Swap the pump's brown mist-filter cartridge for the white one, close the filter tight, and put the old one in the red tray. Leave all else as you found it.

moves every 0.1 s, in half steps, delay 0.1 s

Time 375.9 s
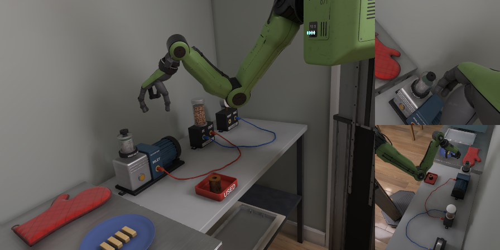C518 R465560491499600500406499534070t514504624i523589625m506589626r490540566e537560510

hold
hold
hold
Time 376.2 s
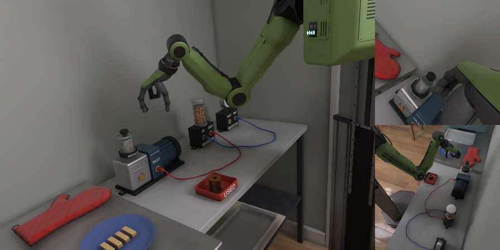C518 R465561491499600500406499534070t514504624i523589625m506589626r490540566e537560510

done
